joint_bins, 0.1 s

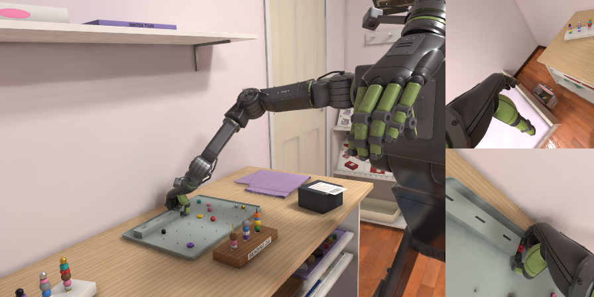R joints 81 65 -124 71 -132 47 -73, 472 -602 3, 1 -4 -100, 41 -91 4, 9, tips 17 29 106, 18 63 107, 6 43 73, -10 40 65, -21 39 58. L joints 81 42 -41 105 60 -110 43, 509 227 403, 0 0 -100, -100 0 0, 96, tips 15 12 123, 21 -106 124, 4 -106 125, -13 -107 122, -28 -104 102. Torso joints 442. Base. Camera 934 502 511, -51 -83 -22, -84 53 -7

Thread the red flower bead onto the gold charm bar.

128 128 128 128 128 128 128 13 128 129 128 127 127 128 128 128 127 128 128 127 129 128 127 128 128 128 128 128 128 128 255 128 128 128 128 128 128 128 128 128 128 128 128 128 128 128 128 128 128 128
